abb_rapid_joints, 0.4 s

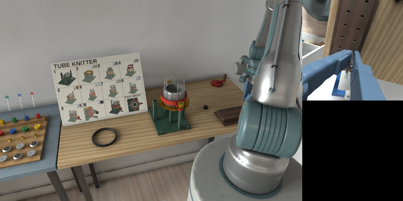R joints 18 38 112 -1 31 56, 509 -158 84, -1 0 -100, 96 28 -1, 4. Torso joints 187. Base. Camera -370 258 727, 80 4 -60, 4 -100 -3
MoveAbsJ [18.1,38.2,111.7,-0.6,30.6,56.2], vmax, fine, tool0;
g_MoveTo 4.1;
Set_torso [187.3];
Set_base [0.0,0.0,0.0];

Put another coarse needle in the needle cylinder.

MoveAbsJ [18.1,36.9,111.8,-0.6,31.8,56.1], vmax, fine, tool0;
g_MoveTo 0.0;
